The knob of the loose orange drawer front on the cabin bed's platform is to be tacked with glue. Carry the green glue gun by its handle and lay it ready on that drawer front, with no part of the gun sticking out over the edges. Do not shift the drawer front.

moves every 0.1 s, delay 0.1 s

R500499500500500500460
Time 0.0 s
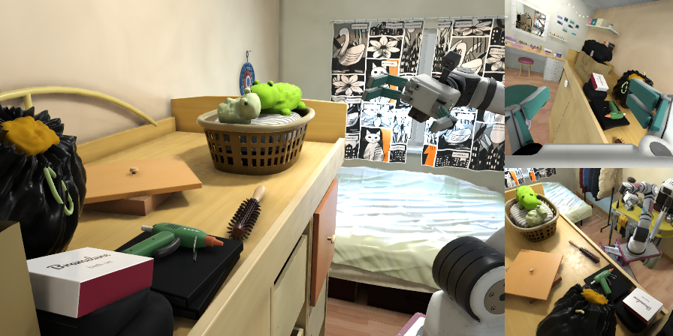C517 R563520415427506432435461565120e682543422

R493501499501502498460
R482504496503505494460
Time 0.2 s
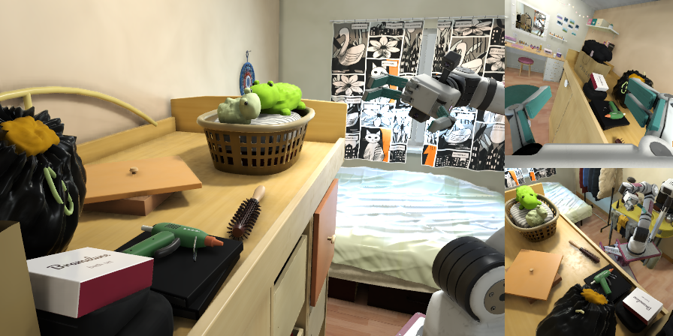C517 R562520415427506432436461566109e682543422

R471507494505507491460
R463510494506509488474
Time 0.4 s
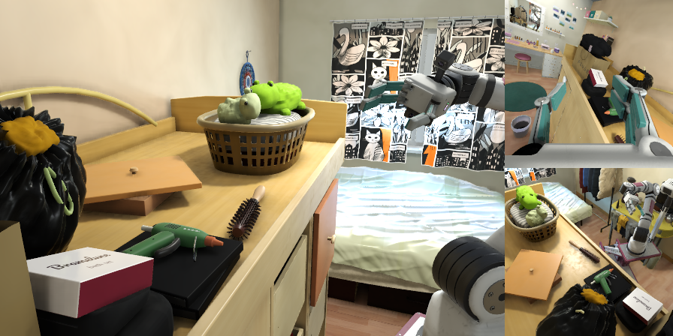C517 R558521414425512436436462567073e680540420

R457513495507510486500
R455515495508510486500
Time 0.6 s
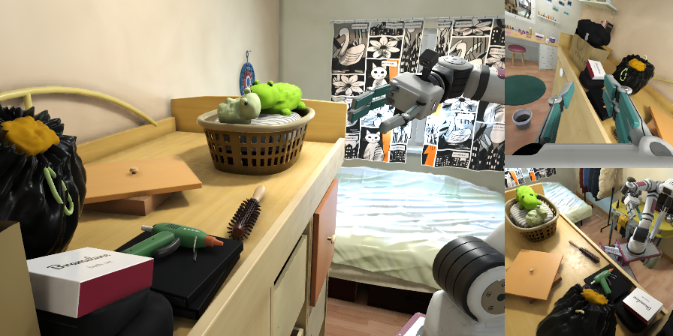C517 R549523413422523442438465570050e676532416

R452517496508508485500
R450517496507506485500e454461493
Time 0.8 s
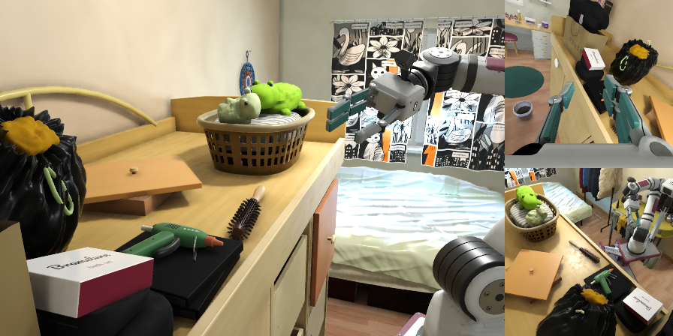C517 R539527412422535449439468572050e668523411

R450517497505505486500e453467509
R450517498504503486500e451471522
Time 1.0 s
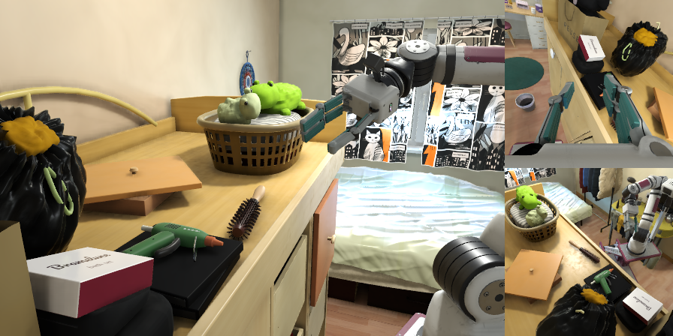C517 R527531411424547454438471573050e658514409

R450517498503501487500e445474522
R449518499501500488500e441476516
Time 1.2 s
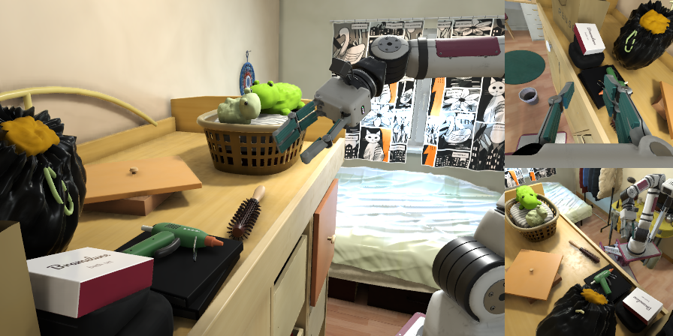C517 R516535410430556457436476573050e647508413

R449519500500499490500e437479508
R450519502499498491500e433481494
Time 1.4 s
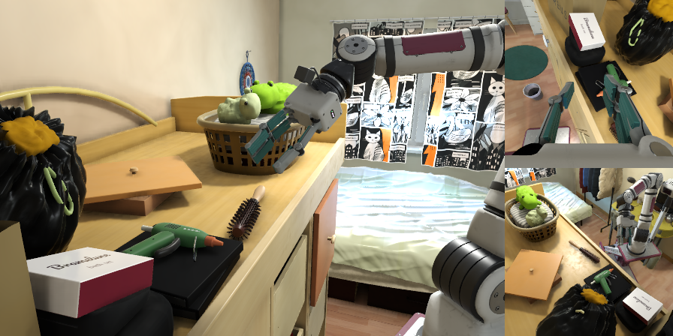C517 R505540410435563457434482573050e633502417

R450520502498497492500
R450521503497497494500
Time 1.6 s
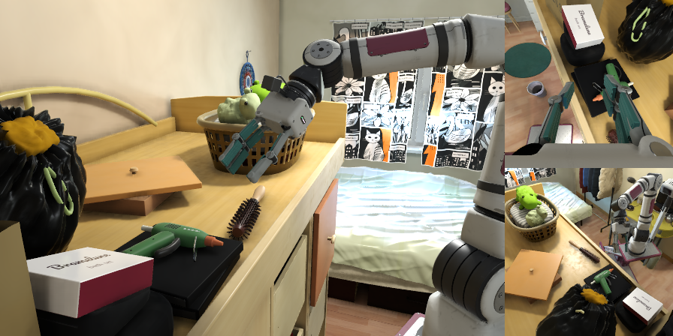C517 R494544410441567455431487571050e618498416

R452521503496496496500
R454520502495495498500
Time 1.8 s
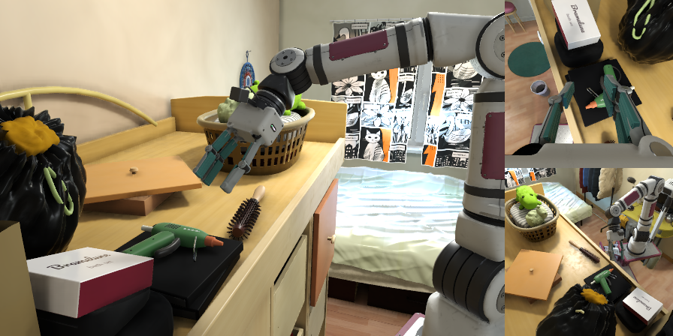C517 R483549411445568452429492570050e601495410

R454521502493494500500
R455521503492494502500
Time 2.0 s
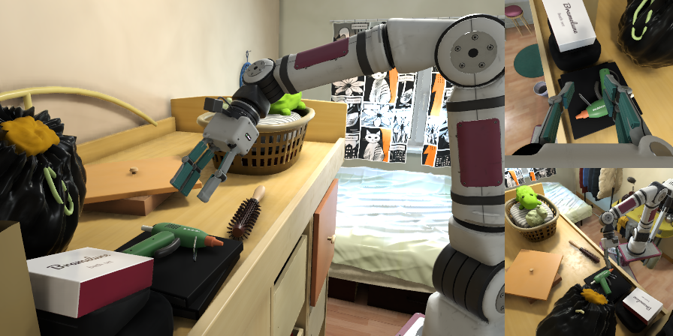C517 R473554411449567447425496566050e583496402

R462518504492494503500
R472514504492496503500
